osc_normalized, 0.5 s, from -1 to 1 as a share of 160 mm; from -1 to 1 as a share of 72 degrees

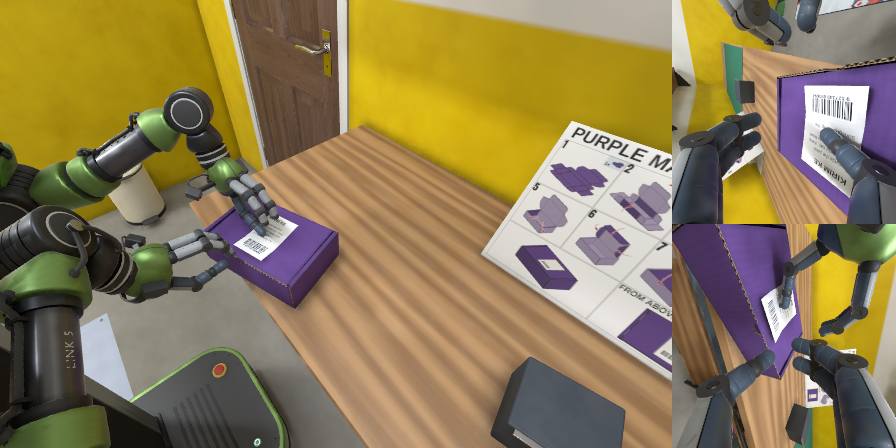R 295 -50 947, 89 2 -45, 45 1 90, 17, tips 0 -18 145, 12 17 147, -12 16 147. L 396 -21 948, 12 -84 -53, -8 52 -85, 64, tips 0 49 146, 12 -32 146, -12 -33 147. Base. Camera 247 -448 1371, 42 56 -71, 78 -63 -3

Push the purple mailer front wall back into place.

[-0.009, -0.023, -0.385, -0.013, 0.098, 0.092, 0.72, 0.000, 0.000, 0.000, 0.000, 0.000, 0.000, 0.000, 0.000, 0.000, -0.143, -0.044, -0.091, 0.002, -0.001, 0.001, 0.20, 0.000, -0.096, 0.000, 0.000, 0.000, 0.000, 0.000, 0.000, 0.000, 0.000, 0.000, 0.000]
